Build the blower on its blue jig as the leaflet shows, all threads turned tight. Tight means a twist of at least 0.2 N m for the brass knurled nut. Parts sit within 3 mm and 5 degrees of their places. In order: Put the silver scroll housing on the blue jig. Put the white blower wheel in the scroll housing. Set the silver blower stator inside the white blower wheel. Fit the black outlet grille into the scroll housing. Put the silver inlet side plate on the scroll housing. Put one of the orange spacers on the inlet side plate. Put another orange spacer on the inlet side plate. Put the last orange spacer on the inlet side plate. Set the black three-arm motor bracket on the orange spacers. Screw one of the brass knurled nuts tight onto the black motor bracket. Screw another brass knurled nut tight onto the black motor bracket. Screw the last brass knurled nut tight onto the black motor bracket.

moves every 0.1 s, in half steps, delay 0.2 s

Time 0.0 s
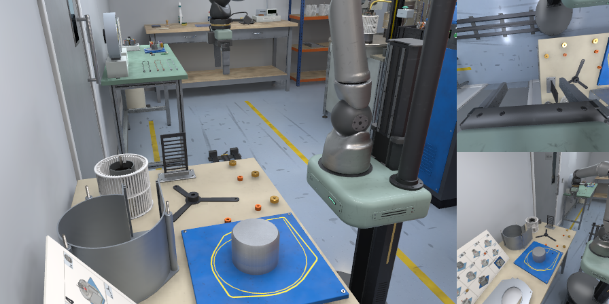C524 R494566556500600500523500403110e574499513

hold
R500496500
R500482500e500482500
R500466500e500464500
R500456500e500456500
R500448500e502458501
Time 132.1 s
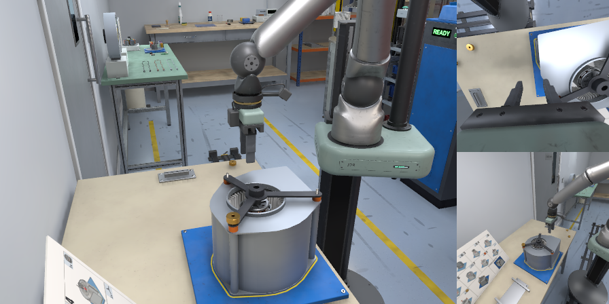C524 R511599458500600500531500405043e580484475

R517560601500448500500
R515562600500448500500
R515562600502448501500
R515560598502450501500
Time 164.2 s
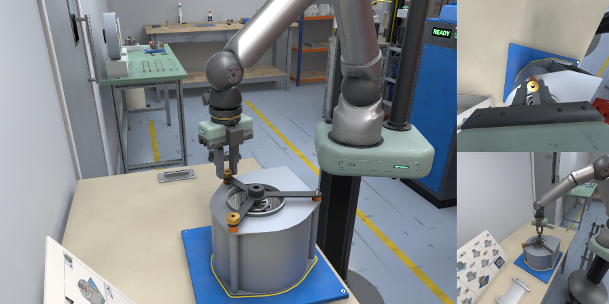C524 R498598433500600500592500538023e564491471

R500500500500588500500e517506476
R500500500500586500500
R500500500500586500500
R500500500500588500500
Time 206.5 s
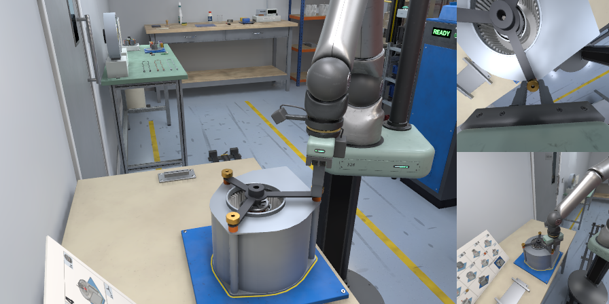C524 R544598414500600501542499591023e576484477

R500500500499588502500
R500500500499586502500
R500500500499586502500
R500500500499588502500
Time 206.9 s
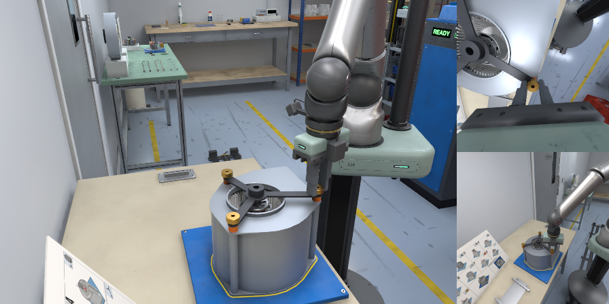C524 R544598414500600501589500545023e579484475

R500500500499588502500
R500500500499588502500
R500500500499586502500e522502490
R500500500499578502500
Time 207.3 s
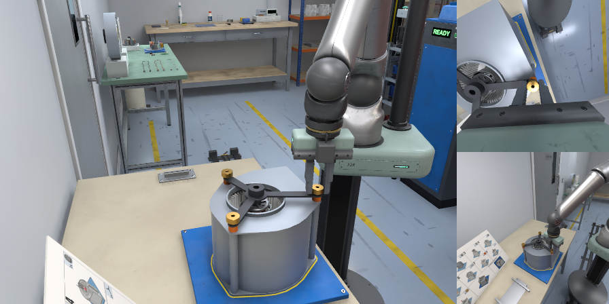C524 R544598414500600501598500479023e582484474

R500500500499572502500
R500500500499570502500
R500500500500566500500
R500500500500494500500
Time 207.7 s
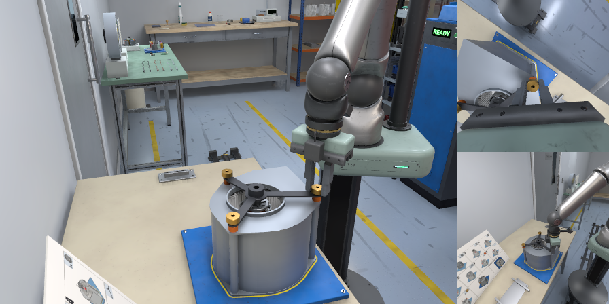C524 R544598414500600500571501430023e586484472

hold
hold
hold
hold
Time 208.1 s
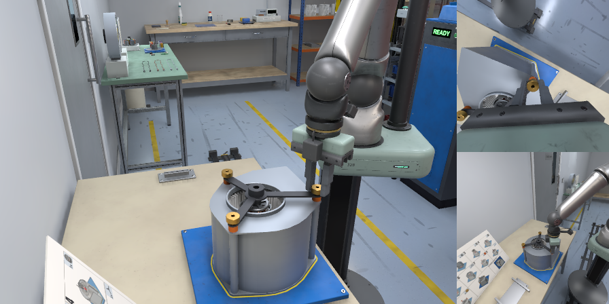C524 R544598414500600500572500431023e585484472

R500500500500520500500
R500500500500542500500
R500500500500554500500
R500500500500552500500
R500500500500532500500
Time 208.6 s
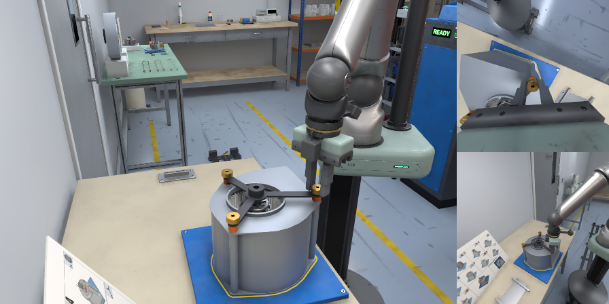C524 R544598414500600500553500415025e587484471

hold
hold
R500500500500502500511
hold
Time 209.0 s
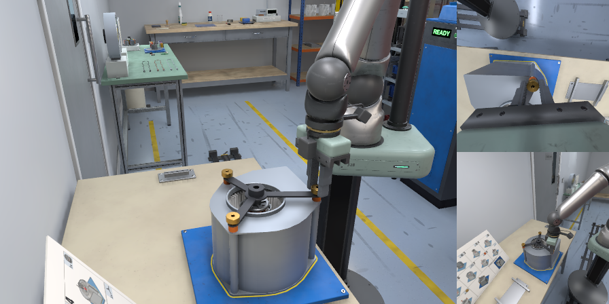C524 R544598414500600500541500409025e587485471

hold
hold
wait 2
R500472500
R500440500500500500540
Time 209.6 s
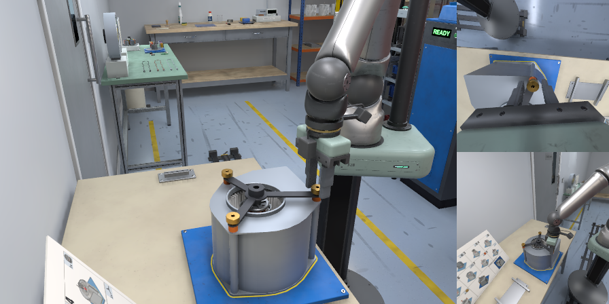C524 R544598414500600500540500408036e587485471

R499412502500500500540
R500394500500500500540
R500384500500500500534
R500384500
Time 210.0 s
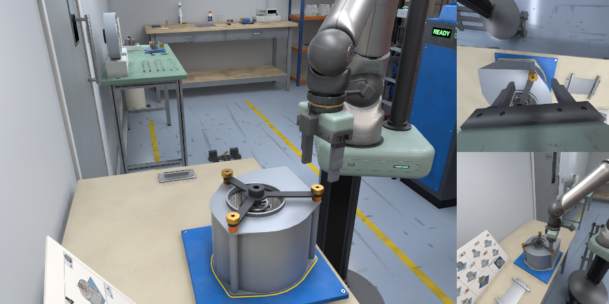C524 R544580414500600500540500408096e589480481

R500394500
R500410500
R500436500
R501462498
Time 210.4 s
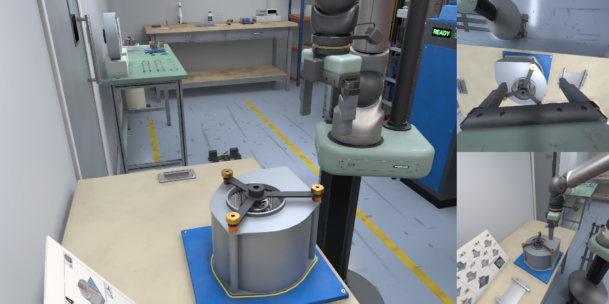C524 R544556414500600500540500408110e590478489

R501482498
R500494500
hold
hold
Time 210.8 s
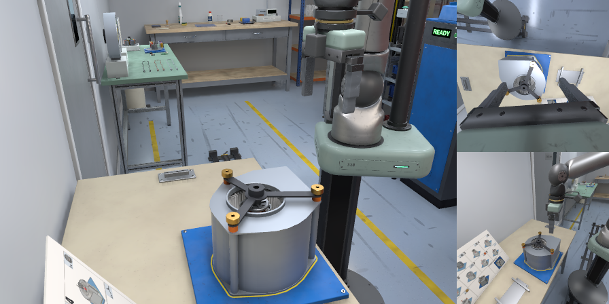C524 R544550414500600500540500408110e590477490

hold
hold
hold
hold
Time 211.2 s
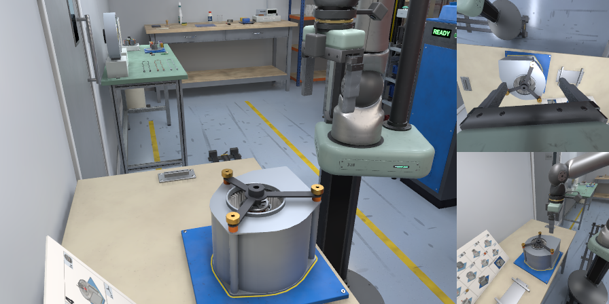C524 R544551414500600500540500408110e590477490

hold
hold
hold
hold
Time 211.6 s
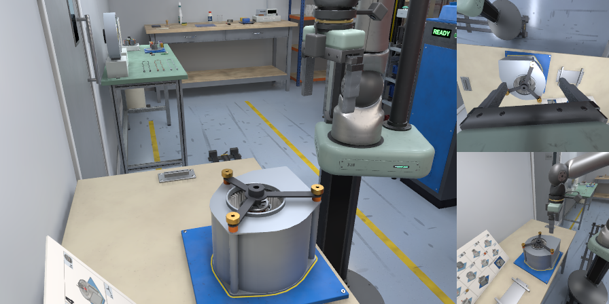C524 R544551414500600500540500408110e590477490

done
